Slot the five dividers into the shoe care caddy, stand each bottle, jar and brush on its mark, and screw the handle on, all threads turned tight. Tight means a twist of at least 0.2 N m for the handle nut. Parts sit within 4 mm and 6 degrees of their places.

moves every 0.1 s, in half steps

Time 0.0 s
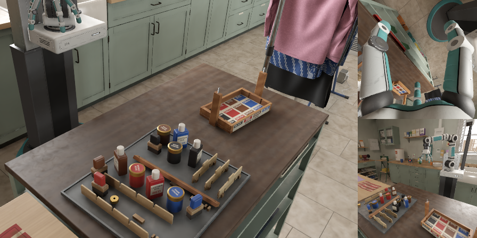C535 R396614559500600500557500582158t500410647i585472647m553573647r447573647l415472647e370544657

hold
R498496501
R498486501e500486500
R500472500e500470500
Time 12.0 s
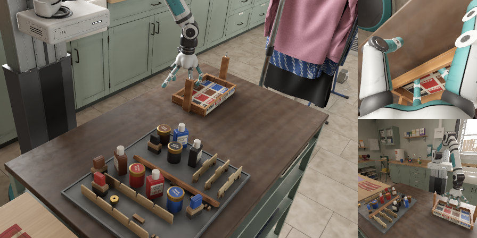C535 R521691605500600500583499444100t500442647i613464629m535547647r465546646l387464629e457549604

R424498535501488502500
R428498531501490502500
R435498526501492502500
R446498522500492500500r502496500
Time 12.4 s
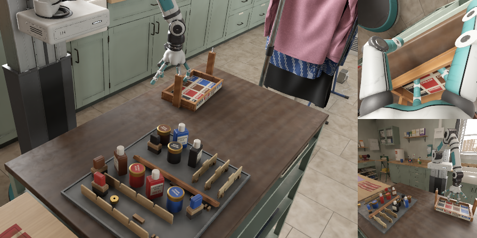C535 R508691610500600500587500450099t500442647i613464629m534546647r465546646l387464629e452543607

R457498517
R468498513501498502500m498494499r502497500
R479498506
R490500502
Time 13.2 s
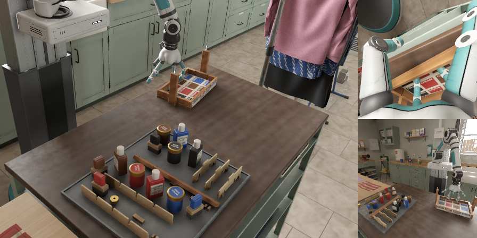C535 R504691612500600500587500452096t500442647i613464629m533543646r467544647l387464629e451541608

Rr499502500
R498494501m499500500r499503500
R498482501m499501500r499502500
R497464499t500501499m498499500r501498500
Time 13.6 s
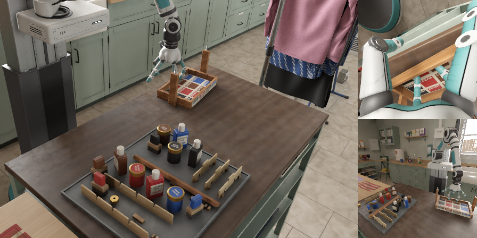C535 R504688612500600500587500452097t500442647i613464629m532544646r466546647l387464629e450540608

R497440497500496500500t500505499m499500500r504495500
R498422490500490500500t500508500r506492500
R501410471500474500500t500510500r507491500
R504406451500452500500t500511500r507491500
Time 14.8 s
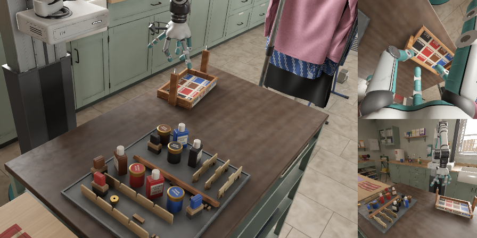C535 R510647573500600500566500575053t500474647i613463629m532544646r486520646l387463629e430523593

R504502451500450500500t500512495i497501503m493490499r506491496l503501503
R501512470500468500500t500502500i500500499m499498500r500499500l500500499
R498516484499484498500m499498500
R497514493497494499500m499498501
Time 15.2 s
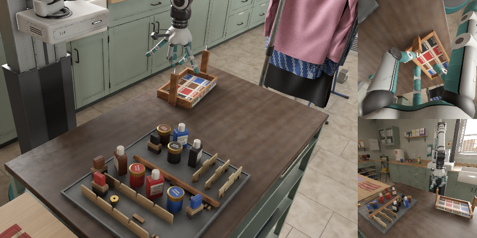C535 R510650567500600500549500587045t500478646i610464632m528539646r487517646l390464632e432525589

R497508499m496494500r499502501
R498502501500500500500m494492501
Rm493491500
Rm493491500
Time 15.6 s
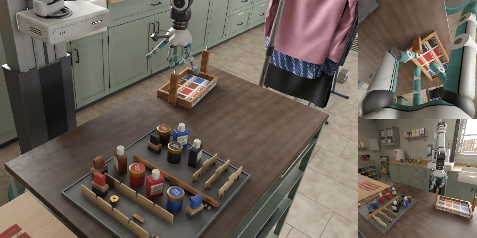C535 R511650567500600500548500588039t500477646i609465633m522530647r487518646l391465633e433525589

Rm493491499
Rm493490500
Rt500509496i503499497m496494497r505493497l497499497
Rt500500501i504499496m500499500r500500501l496499496
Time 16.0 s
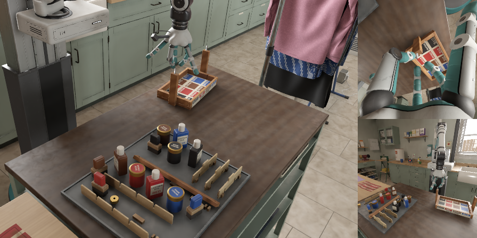C535 R510650567500600500548500588026t500481645i609465633m515520645r489515645l391465633e433525589

Rt500498501m500500501r499502501
Rm499499502
Rm498497500
hold
hold
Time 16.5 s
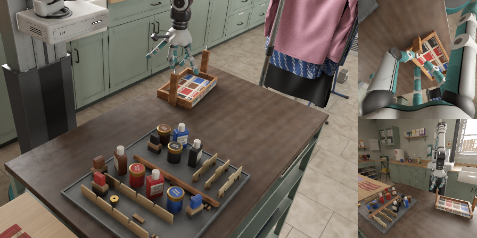C535 R510650567500600500548500588030t500477646i609465633m514519646r486519647l391465633e433525589

hold
hold
R497512499
R497528499
R497544499
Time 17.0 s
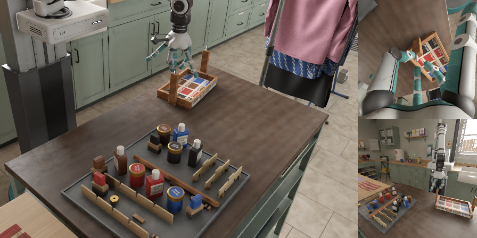C535 R511655567500600500548500588030t500477646i609465633m514519646r486519647l391465633e434527589

R497556499
R496564500
R496562500
R496548500
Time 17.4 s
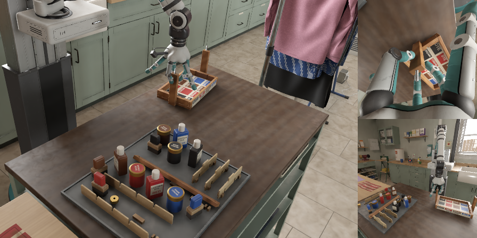C535 R510669567499600500548500588030t500477646i609465633m514519646r486519647l391465633e441533587

R497532499t500501500m499499500r501498500
R497516499t500505500m497496500r503495500
R497506499m495494500
Rt500505500m497496500r504495500
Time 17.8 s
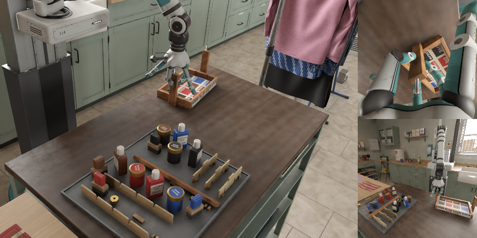C535 R511672567500600500548500588021t500482647i609465633m511515647r489515647l391465633e443535586

Rt500505500m497496500r504495500
Rt500502499m499498499r502497498
Rt500508495i502499498m494492495r505492494l498499498
Rt500515489i499500501m491487490r509487489l501500501
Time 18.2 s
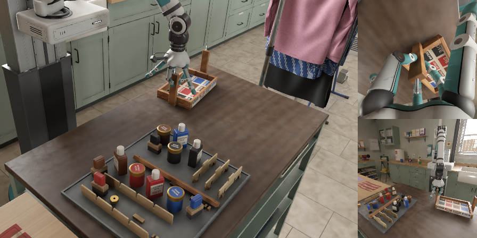C535 R511672567500600500548500588015t500485645i608465633m509513646r492513646l392465633e443535586

R491498495t500520486i496501503m489484487r511483487l504501503
R487496490t500521486i495502504m490483488r510483488l505502504
R477494481t500520486i495502504m491483488l505502504
R468494470499502498500i494502504m491482488r509482488l506502504
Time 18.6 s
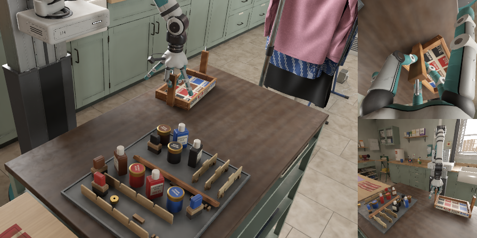C535 R508672564500600500549500587012t500487644i603467638m507513645r493513645l397467638e442534585

R459496458499504498500i495501504
R453496452500506500500i496501503m492482488l504501503
R447494450500506500500i496501502l505501503
R449494449500504500500i499500500r508482488l504501502
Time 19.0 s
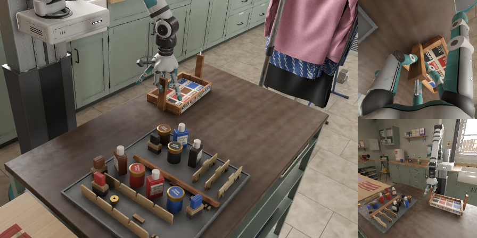C535 R498672554501600500552499585012t500487644i597469642m507513645r493513645l403469642e438532581

R456496455500504500500m492481488l501500500
R465496467498504501500i497501501m493481488l501501501
R476494477i495502503l503501502
R486494486t500515490i497501502m494486491r506486491l503501501
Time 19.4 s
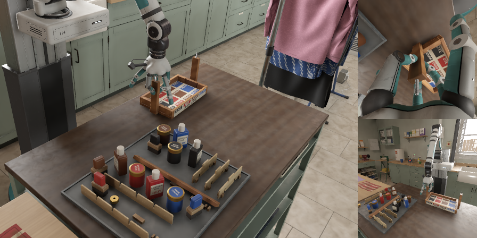C535 R492672548500600500554500584012t500487644i594469643m507513645r493512645l406470643e434530577

R491494493t500505497i502499499m498495497r502495497l500500499
Rt500499500i504499498m500501500r500501500l497499498
R497494499i503499498
Rm501500500r499500500
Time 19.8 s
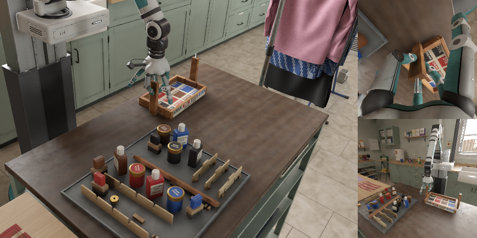C535 R492672547500600500554500584016t500484645i597468641m507515646r492514646l404469642e434530577

Rt500500499m501500499r499500499
Rt500498499m502502499r498502499
Rt500497499m503503499r497503499
Rt500497500m502502500r498502500
Rt500497501i506498496m502502501r498502501l494498496
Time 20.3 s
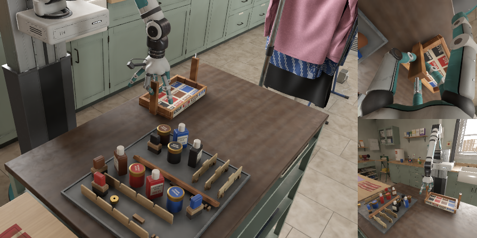C535 R492672547500600500554500584022t500481644i597468641m510517645r490516645l404469642e434530577

Rt500497502i511497493m502501502r498502502l489496492
Rt500497502i512496491m503501502r498502502l488496491
Ri509497493r498501501l490497492
Ri505498495l493498494
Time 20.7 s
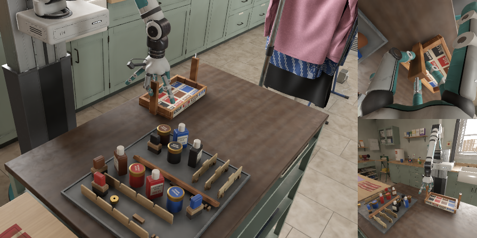C535 R492672547500600500554500584028t500478646i609465633m513518647r488518647l392465633e434530577

Rt500499500i503499497
hold
R498500501
R498490501t500497500i501500499m502503500r498503500
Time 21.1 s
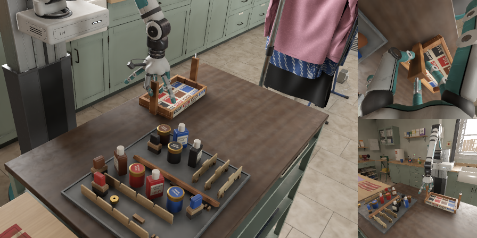C535 R492672547500600500554500584029t500477646i612464630m513518647r487518647l388464630e434530577

R497472499t500493500m505506500r496506500
R496444500500502500500t500490500m506508500r494508500
R495412498t500489500m507509500r493509500
R492402490502508499500t500489500m507510500r493509500
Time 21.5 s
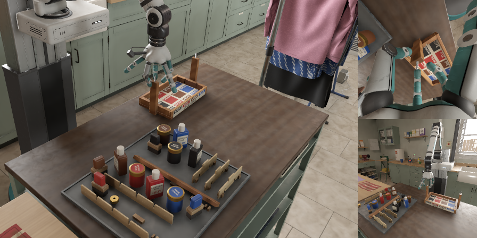C535 R492657547500600500555500584052t500465646i612464629m520527647r481527646l388464630e428525580

R486412476502518499500t500489500m507510500r493509500
R477436453500534500500t500489500m507510500r493509500
R463464431501550502500t500489500m507509500r493510500
R453496411501566502500t500489500m507509500r493510500
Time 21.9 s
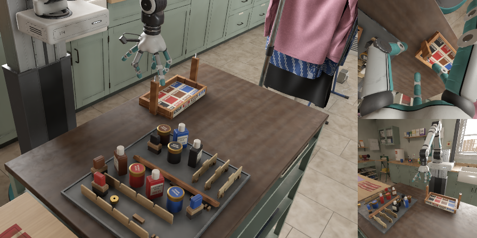C535 R486646535500600500578500563080t500451646i613464629m528538647r472538647l388464630e419520580

R447522396500576500500t500489500m507509500r493510500
R446544393500580500500m505507500
R445558397498580501500r497504500
R447568403498576501500
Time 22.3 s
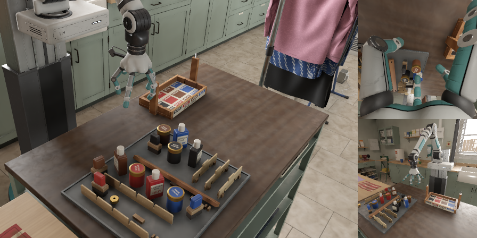C535 R475657512500600500600500508099t500442646i613464629m534546647r467546647l388464630e420525568

R451574406497572499500
R452580409498568501500
R455584415498564501500
R462582427497554499500
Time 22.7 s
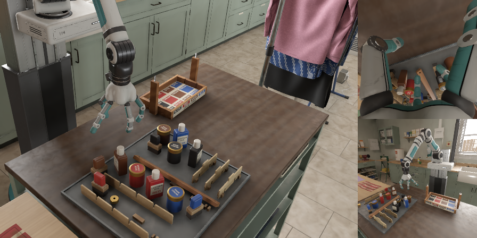C535 R465675493500600501591500458099t500442646i613464629m534546647r466547647l388464630e422537551

R469574446497542499500
R479558465498528501500
R489540483498516501500
R494526491497508499500
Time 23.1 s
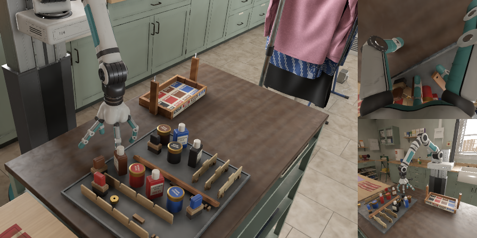C535 R461687486500600500581500442099t500442646i613464629m534546647r466547647l388464630e423548543

R497516499
R500508500
R501502502500500500500
hold
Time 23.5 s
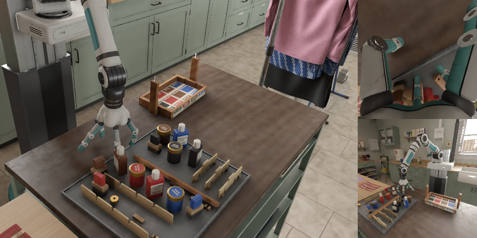C535 R462689485500600500581500441099t500442646i613464629m534546647r466547647l388464630e424549541

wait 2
R498498501
R498500501
R498508501
R497518503
R497520503
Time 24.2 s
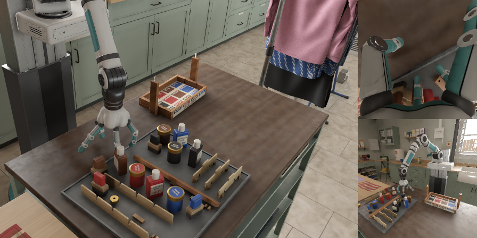C535 R461691485500600500581500441099t500442646i613464629m534546647r466547647l388464630e424551541

R498516501
R497508503
R492502507
R489498509
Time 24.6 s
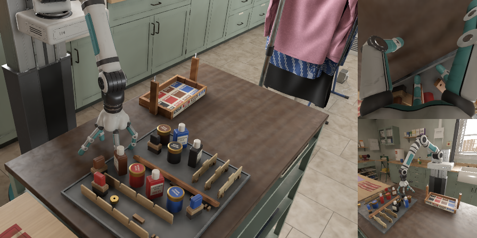C535 R461693486500600500581500441099t500442646i613464629m534547647r466547647l388464630e425552540

R487498510
R482498514
R475500519
R469502524m500496500r500496500
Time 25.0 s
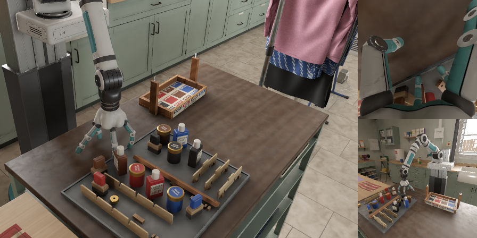C535 R458693488501600499581499441107t500442646i613464629m534554647r466553647l388464630e423549541

R462502528m499492500
R456500535m499490500r501490500
R454500536m499488500r501489500
R454500536m499487499r501488499
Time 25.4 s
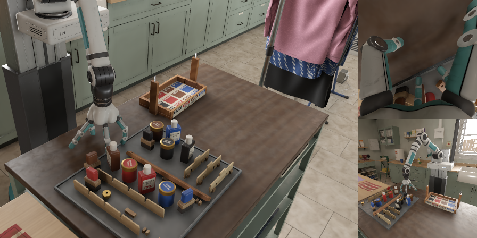C535 R451693493501600499581499441107t500442646i613464629m534553647r466553647l388464630e420545542

R454502536m499487499r501487499
R452500537m499487499r501487499
R452500537m499488499r501488499
R454500536m499488499r501488499
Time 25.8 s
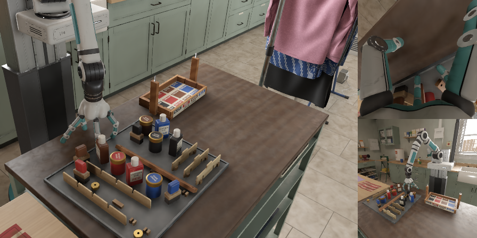C535 R442693500501600499581499441101t500442646i613464629m534547646r466548646l388464630e416541544

R454500536m499490500r501490500
R454500536r501490500
R454500536r501491500
R454500536
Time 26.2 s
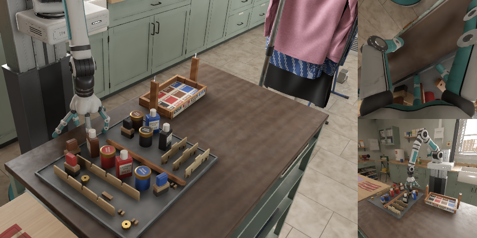C535 R433693506501600499581499441099t500442646i613464629m534545647r465546647l388464630e413538545

R454500536
R455502538m499493499r501492499
R455502538
R452500537
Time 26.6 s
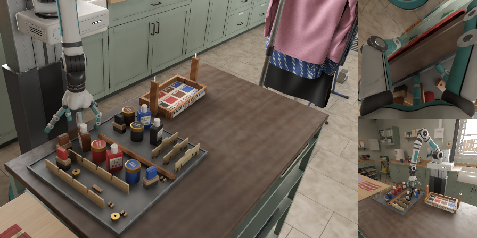C535 R425693512501600499581498441099t500442646i613464629m534546646r465546647l388464630e409535546

R454500536m500494500
R458500534
R461500531r502493499
R466500527r502493500
